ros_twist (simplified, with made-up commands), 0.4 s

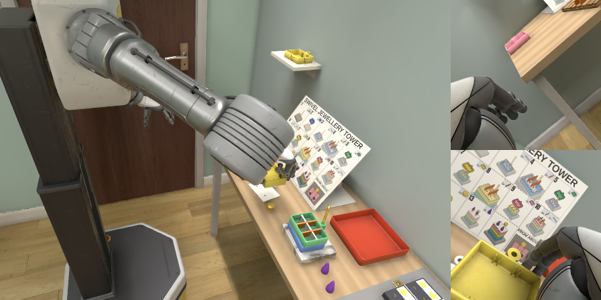R 513 -299 957, 0 1 -100, 100 -4 0, 69, tips 12 9 134, 25 93 136, 6 93 135, -11 47 60. L 245 310 833, 13 5 -99, -99 5 -13, 104, tips 9 10 133, 25 -112 135, 7 -113 135, -11 -113 131. Base. Camera 101 -895 1550, 31 75 -58, 94 -33 6

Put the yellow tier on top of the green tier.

right_twist: {linear: {x: -0.026, y: -0.236, z: 0.045}, angular: {x: 0.01, y: 0.01, z: -0.02}}
right_gripper: {position: 0.054}
right_thumb: {thumb_x: 0.000, thumb_y: 0.000, thumb_z: 0.000}
right_index: {index_x: 0.000, index_y: 0.000, index_z: 0.000}
right_middle: {middle_x: 0.000, middle_y: 0.000, middle_z: 0.000}
right_ring: {ring_x: 0.000, ring_y: 0.000, ring_z: 0.000}
left_twist: {linear: {x: 0.000, y: 0.000, z: 0.000}, angular: {x: 0.00, y: 0.00, z: 0.00}}
left_gripper: {position: 0.104}
left_thumb: {thumb_x: 0.000, thumb_y: 0.000, thumb_z: 0.000}
left_index: {index_x: 0.000, index_y: 0.000, index_z: 0.000}
left_middle: {middle_x: 0.000, middle_y: 0.000, middle_z: 0.000}
left_ring: {ring_x: 0.000, ring_y: 0.000, ring_z: 0.000}
cmd_vel: {linear: {x: 0.000, y: 0.000}, angular: {z: 0.000}}
